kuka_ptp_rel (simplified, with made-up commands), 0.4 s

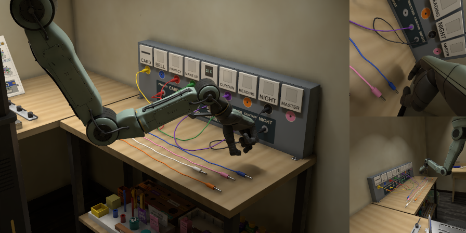R joints 33 18 95 2 -75 -49, 595 -344 876, -7 -46 -88, 99 10 -13, 12, tips 22 34 128, 23 78 130, 8 52 89, -14 49 79. Torso joints 666. Camera -502 -1263 1620, 60 70 -39, 76 -66 0

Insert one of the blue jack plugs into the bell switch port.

PTP_REL {A1 0.45, A2 -0.92, A3 -1.03, A4 -0.67, A5 1.85, A6 2.44}
GRIP(12.1)
